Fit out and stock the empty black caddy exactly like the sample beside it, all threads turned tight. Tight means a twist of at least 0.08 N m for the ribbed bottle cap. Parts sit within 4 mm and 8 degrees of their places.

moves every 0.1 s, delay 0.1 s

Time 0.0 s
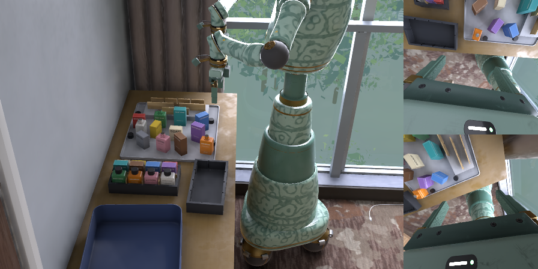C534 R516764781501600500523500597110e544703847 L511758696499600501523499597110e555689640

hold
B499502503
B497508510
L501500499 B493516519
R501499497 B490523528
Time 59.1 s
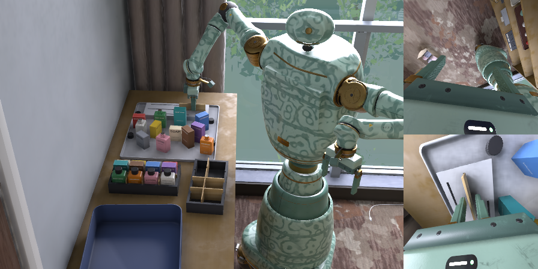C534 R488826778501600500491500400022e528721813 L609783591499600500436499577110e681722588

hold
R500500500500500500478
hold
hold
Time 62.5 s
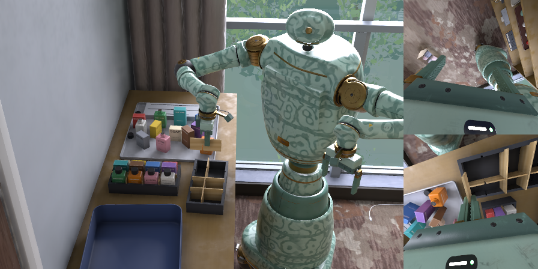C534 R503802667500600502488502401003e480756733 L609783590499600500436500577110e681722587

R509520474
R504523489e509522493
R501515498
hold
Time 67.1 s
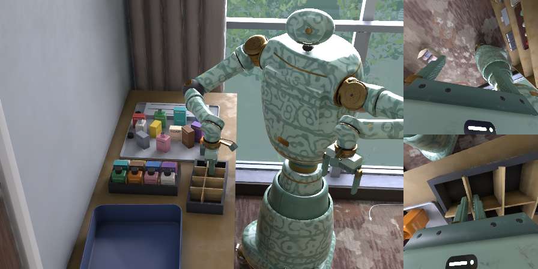C534 R506823659501600501488501401014e487770728 L609783591499600500436499577110e681722588

R492465508
R480473520500501500500
R470483530500504500540
R468492532500510500500
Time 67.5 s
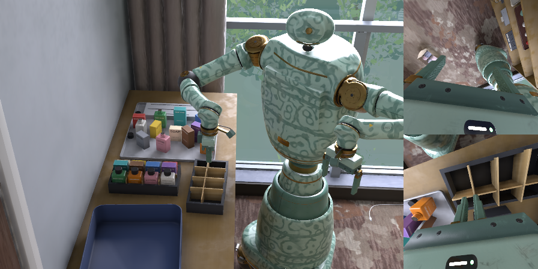C534 R500811665500600501486501401016e482761737 L609783590499600500436499577110e681722588

R470497531500515500500
R472498528500518500500e500495532
R474498526501519500500
R474499526501519500500
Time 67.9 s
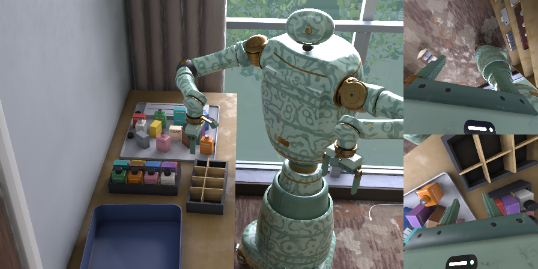C534 R489809677500600500467500406054e481759748 L609783591499600500436499577110e681722588

R475499525500519500500
R475498525500519500500
R475498525500519500500
R475499525500519500500
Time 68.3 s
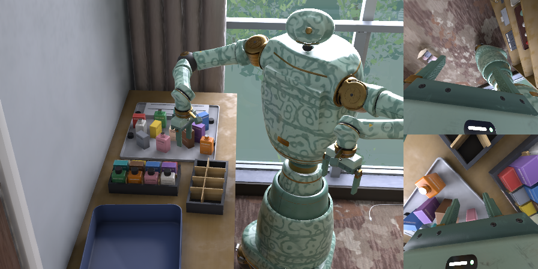C534 R476808690501600501438501421054e482754762 L609783591499600500436499577110e681722588

R475499525500519500500
R475498525500518500500
R475498525500518500500
R475498526501519501500
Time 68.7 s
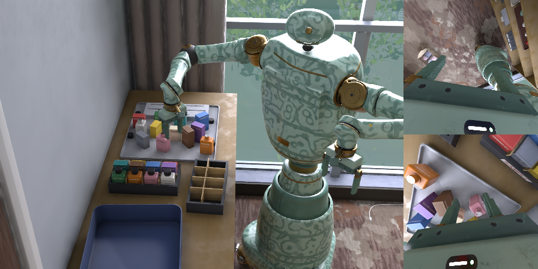C534 R465808701501600500418501442054e485751771 L609783591499600500436499577110e681722588

R475498525500519501500
R475498524500518500500
R475498525500518500500
R475498526500519500500
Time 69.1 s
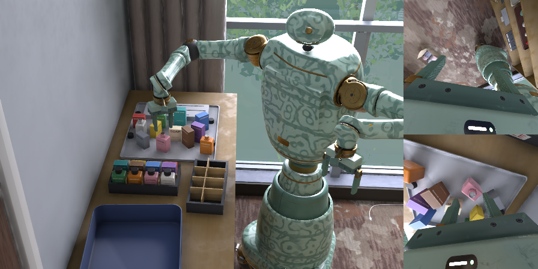C534 R454807712501600500405501468054e487747776 L609783591499600500436499577110e681722588

R476499525500519500500
R475499525500519500500
R475498525501519501500
R473498527501518501500
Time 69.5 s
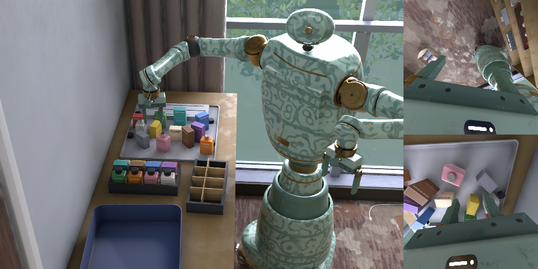C534 R443807723501600500400501497054e488746779 L609783591499600500436499577110e681722588

R473498528500516500500
R476498524500511500500
R482498518500505501500
R491499509
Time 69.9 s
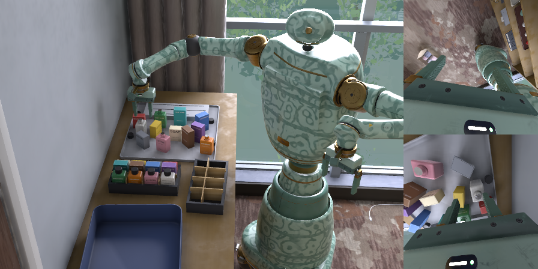C534 R433806733502600500401501517054e488745779 L609783591499600500436499577110e681722588

hold
R500500500500500500500
hold
hold
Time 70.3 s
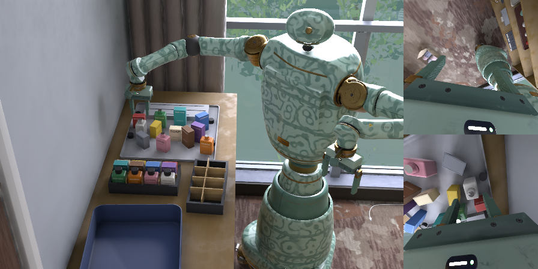C534 R431806736501600500402501518054e488745779 L609783591499600500436499577110e681722588

R500509500
R499518499
R499523499500501500500
R499523499
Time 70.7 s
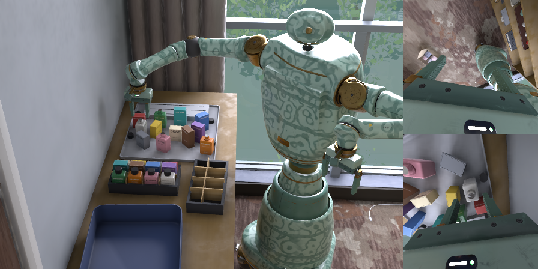C534 R430810736501600500402501518054e487747778 L609783591499600500436499577110e681722588

R500521500
R500517501
R501511500
hold
